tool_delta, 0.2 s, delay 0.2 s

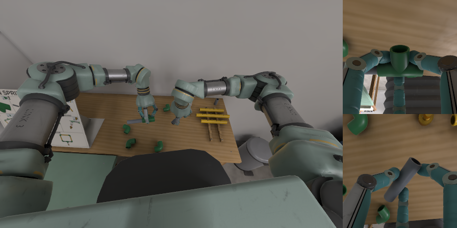R 39 500 365, -3 96 26, 68 21 -70, 36, tips 0 -9 148, 26 23 147, -26 23 147. L -128 525 365, 4 93 -36, 81 18 56, 30, tips 0 22 145, 17 -11 146, -22 -14 146. Base. Head -7 53. Camera 599, 0 80 60, 100 0 0

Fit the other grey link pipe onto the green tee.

R480475498500500542485t500520489i499490499m501489499 L500500500500500500485t501474485i459516467m544522462 E500500
